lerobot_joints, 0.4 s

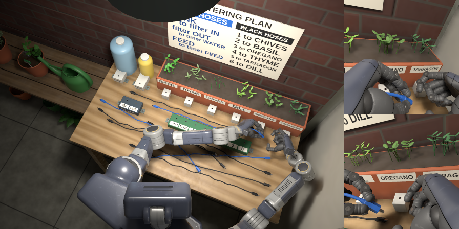R joints 18 48 -8 55 62 -76 -4, 653 -139 967, -12 77 -62, 98 18 3, 25, tips 16 19 106, 16 75 108, 7 43 74, -10 40 66, -21 39 60. L joints 12 56 -65 80 20 -51 97, 632 -94 1006, 25 -73 -64, -95 -30 -3, 3, tips 15 -40 123, 24 -56 125, 6 -59 125, -10 -42 56, -22 -42 51. Torso joints 591. Base. Camera -24 -114 2372, 33 27 -91, 61 -79 -2
{"right_j1.pos": 17.5, "right_j2.pos": 48.4, "right_j3.pos": -8.1, "right_j4.pos": 54.9, "right_j5.pos": 62.2, "right_j6.pos": -76.2, "right_j7.pos": -4.3, "right_grip.pos": 26, "right_thumb_x.pos": 16.4, "right_thumb_y.pos": 18.8, "right_thumb_z.pos": 106.2, "right_index_x.pos": 16.2, "right_index_y.pos": 75.0, "right_index_z.pos": 107.9, "right_middle_x.pos": 6.5, "right_middle_y.pos": 43.5, "right_middle_z.pos": 74.0, "right_ring_x.pos": -10.0, "right_ring_y.pos": 40.3, "right_ring_z.pos": 66.2, "right_little_x.pos": -21.2, "right_little_y.pos": 39.0, "right_little_z.pos": 59.7, "left_j1.pos": 12.0, "left_j2.pos": 56.0, "left_j3.pos": -64.8, "left_j4.pos": 80.4, "left_j5.pos": 19.8, "left_j6.pos": -51.3, "left_j7.pos": 97.1, "left_grip.pos": 3, "left_thumb_x.pos": 14.5, "left_thumb_y.pos": -39.8, "left_thumb_z.pos": 123.4, "left_index_x.pos": 23.6, "left_index_y.pos": -56.3, "left_index_z.pos": 124.5, "left_middle_x.pos": 5.7, "left_middle_y.pos": -58.8, "left_middle_z.pos": 125.4, "left_ring_x.pos": -10.1, "left_ring_y.pos": -42.1, "left_ring_z.pos": 56.3, "left_little_x.pos": -21.9, "left_little_y.pos": -42.2, "left_little_z.pos": 50.7, "t1.pos": 590.6, "forward.pos": 0.0, "left.pos": 0.0, "turn_left.pos": 0.0}

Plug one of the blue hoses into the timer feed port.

{"right_j1.pos": 16.9, "right_j2.pos": 39.8, "right_j3.pos": -7.7, "right_j4.pos": 66.6, "right_j5.pos": 63.6, "right_j6.pos": -75.3, "right_j7.pos": -4.7, "right_grip.pos": 27, "right_thumb_x.pos": 16.3, "right_thumb_y.pos": 18.7, "right_thumb_z.pos": 106.2, "right_index_x.pos": 16.3, "right_index_y.pos": 75.7, "right_index_z.pos": 107.0, "right_middle_x.pos": 6.6, "right_middle_y.pos": 43.5, "right_middle_z.pos": 74.2, "right_ring_x.pos": -10.1, "right_ring_y.pos": 40.6, "right_ring_z.pos": 66.0, "right_little_x.pos": -20.9, "right_little_y.pos": 38.8, "right_little_z.pos": 59.7, "left_j1.pos": 16.7, "left_j2.pos": 63.6, "left_j3.pos": -63.5, "left_j4.pos": 98.1, "left_j5.pos": 27.4, "left_j6.pos": -79.5, "left_j7.pos": 98.3, "left_grip.pos": 0, "left_thumb_x.pos": 16.7, "left_thumb_y.pos": -54.2, "left_thumb_z.pos": 117.7, "left_index_x.pos": 22.0, "left_index_y.pos": -49.2, "left_index_z.pos": 121.7, "left_middle_x.pos": 5.5, "left_middle_y.pos": -49.6, "left_middle_z.pos": 121.3, "left_ring_x.pos": -10.5, "left_ring_y.pos": -41.7, "left_ring_z.pos": 56.6, "left_little_x.pos": -21.5, "left_little_y.pos": -42.2, "left_little_z.pos": 50.5, "t1.pos": 592.1, "forward.pos": -0.1, "left.pos": -0.2, "turn_left.pos": 0.0}
